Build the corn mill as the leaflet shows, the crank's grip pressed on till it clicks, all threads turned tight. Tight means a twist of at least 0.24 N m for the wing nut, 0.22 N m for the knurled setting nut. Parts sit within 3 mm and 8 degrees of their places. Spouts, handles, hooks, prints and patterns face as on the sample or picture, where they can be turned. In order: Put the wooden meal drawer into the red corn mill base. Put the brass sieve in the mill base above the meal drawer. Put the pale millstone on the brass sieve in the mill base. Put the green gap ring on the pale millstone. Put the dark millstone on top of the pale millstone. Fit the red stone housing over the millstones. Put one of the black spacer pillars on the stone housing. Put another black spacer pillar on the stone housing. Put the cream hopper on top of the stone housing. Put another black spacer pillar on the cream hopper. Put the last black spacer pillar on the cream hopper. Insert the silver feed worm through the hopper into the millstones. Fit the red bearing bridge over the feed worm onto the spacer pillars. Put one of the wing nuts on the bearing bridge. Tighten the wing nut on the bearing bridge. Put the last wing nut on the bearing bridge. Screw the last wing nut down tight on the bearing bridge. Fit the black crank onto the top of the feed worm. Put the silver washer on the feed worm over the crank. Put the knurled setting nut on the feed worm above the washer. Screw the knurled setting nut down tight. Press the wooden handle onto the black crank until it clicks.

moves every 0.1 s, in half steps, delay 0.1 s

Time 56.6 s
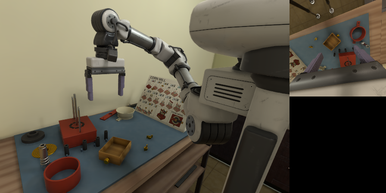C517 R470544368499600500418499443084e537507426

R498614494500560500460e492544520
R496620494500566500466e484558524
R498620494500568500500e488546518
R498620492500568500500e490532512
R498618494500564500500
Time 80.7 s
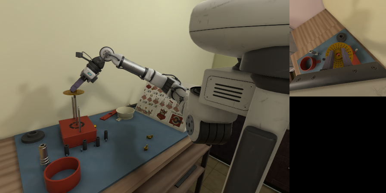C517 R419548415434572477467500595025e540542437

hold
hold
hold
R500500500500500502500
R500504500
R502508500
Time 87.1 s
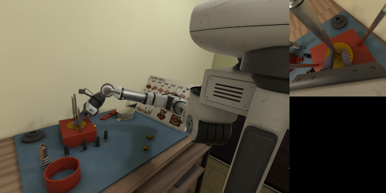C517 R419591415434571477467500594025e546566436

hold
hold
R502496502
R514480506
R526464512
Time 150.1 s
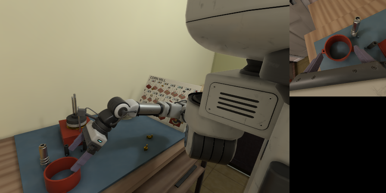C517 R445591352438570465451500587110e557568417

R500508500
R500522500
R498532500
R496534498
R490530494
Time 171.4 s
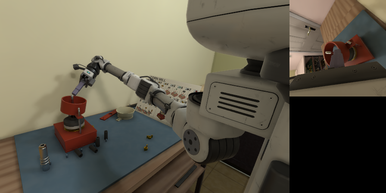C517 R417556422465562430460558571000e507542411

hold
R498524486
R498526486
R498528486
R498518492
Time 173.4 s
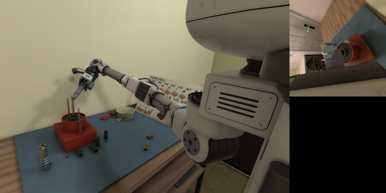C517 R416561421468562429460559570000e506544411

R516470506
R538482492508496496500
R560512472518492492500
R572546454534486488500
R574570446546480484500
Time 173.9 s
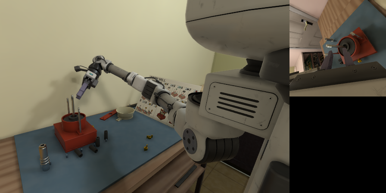C517 R427561417474572435459552575032e520544416

R570580444556474482500
R568580448560474482500
R566578452562474486500
R564576452560474488500
R556566456550478492500
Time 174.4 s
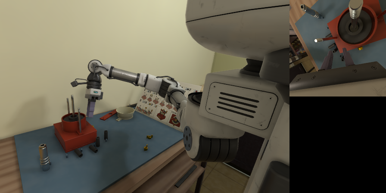C517 R444581404495597477447517583032e536539419

R546556460540482494500
R534542470528488496500
R524530478518492498500
R514516488
R506506496502498500500
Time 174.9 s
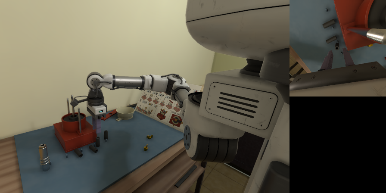C517 R452591397499600500439499579032e540536418

hold
R500500500
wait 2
R500514500
R500528500
R500542500
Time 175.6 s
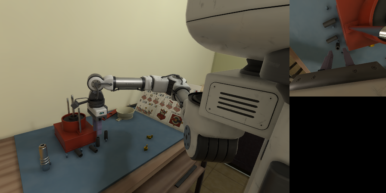C517 R452594397499600500438500579032e541538419

R500544500
R500536500
R500522500
R500510500
hold
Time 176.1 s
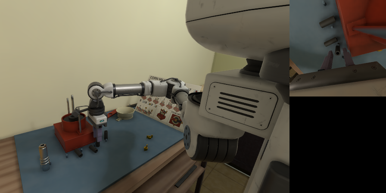C517 R452601397499600500438500579032e541541419

hold
R500500500500500500468
hold
hold
hold
hold
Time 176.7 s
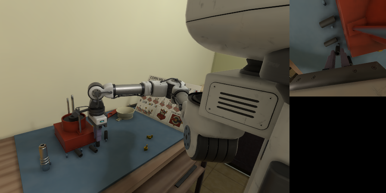C517 R452601397499600500438500579016e541541419

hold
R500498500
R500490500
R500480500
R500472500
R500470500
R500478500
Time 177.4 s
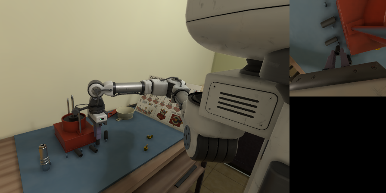C517 R452597397499600500438500579016e541539419

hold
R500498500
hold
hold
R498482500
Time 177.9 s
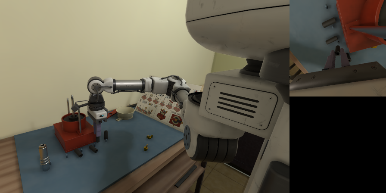C517 R452595397499600500438500579016e541538419

R494462500500502500500
R490438500500506500500
R488422498500508500500
R484404500500508500500
R480390500500510500500
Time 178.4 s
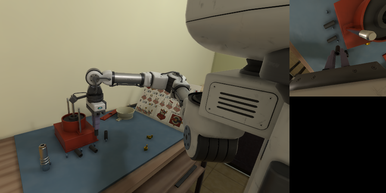C517 R450582397499600500442500581016e538530417

R478382500500512500500
R476382500500514500500
R466388500500512500500
R454398500500512500500
R442440500500508500500
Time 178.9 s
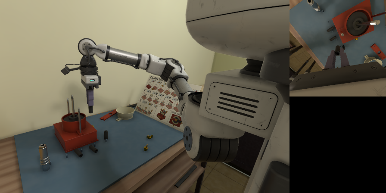C517 R444553396499600499450500587016e529515411

R438484502500506500500
R454518502
R476528502
R494522500
R500512500
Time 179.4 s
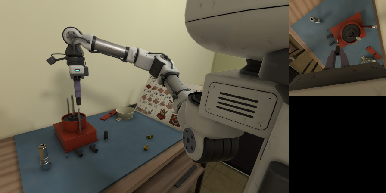C517 R433551397499600499454500589016e520515409

hold
hold
R500500500
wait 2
R500502500
R500504500
R500508500502500500500
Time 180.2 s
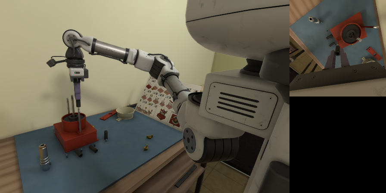C517 R433552396498600499453500589016e520516409

R500510500
R500512500
R500512500
R500512500
R500512500
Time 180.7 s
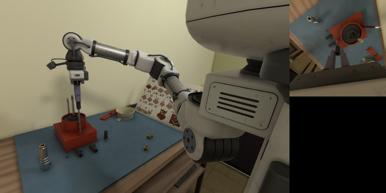C517 R433555396498600500453499589016e521517410

R500512500
R500512500
R500512500
R500514500
R500510500
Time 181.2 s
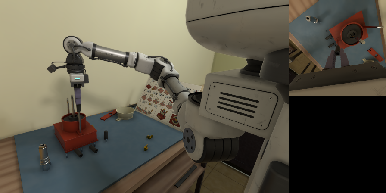C517 R433557396498600500453499589016e521518410

R500500500
hold
hold
hold
hold
hold
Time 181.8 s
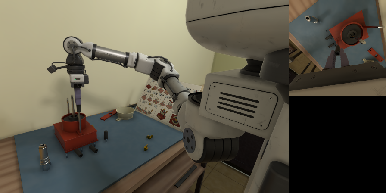C517 R433557396498600500453499589016e521518410

R498500500
R496502500
R494502500
hold
R494502502
hold
R496504502
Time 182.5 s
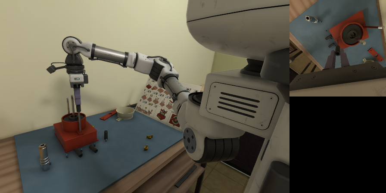C517 R433557396500600500453500588016e520518410

R500506502
hold
R500508500
R500508500
hold
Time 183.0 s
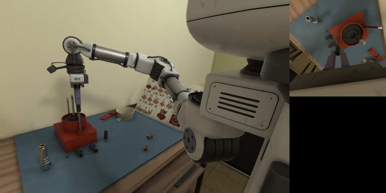C517 R433557396498600500453499589016e521518410

R500508502498500500500
hold
hold
R502506500
R504502500
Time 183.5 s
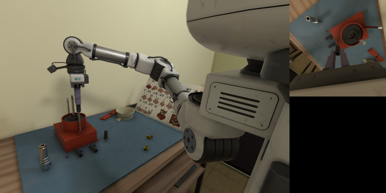C517 R433557396498600500453500588016e521518411

hold
R504502500
R504500500
R504500500
R502502500
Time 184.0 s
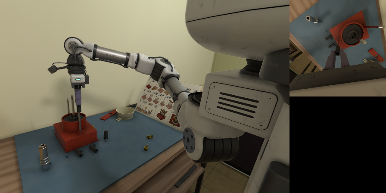C517 R433558396498600500453499588016e522518411

R500502500
R498504502
hold
R498502500
hold
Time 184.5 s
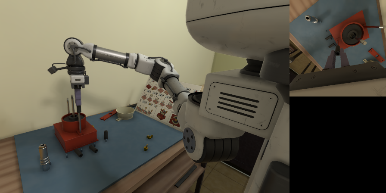C517 R433558397498600499453500589016e521519411

hold
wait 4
R498516500
R498536500
R500560500
R500572500
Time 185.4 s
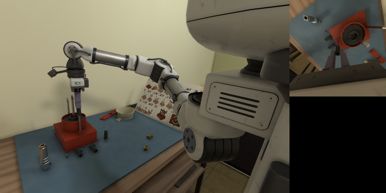C517 R433565396498600500453500588016e521521412

R500578500
R500574500
R500562500
R500548500
R500530500
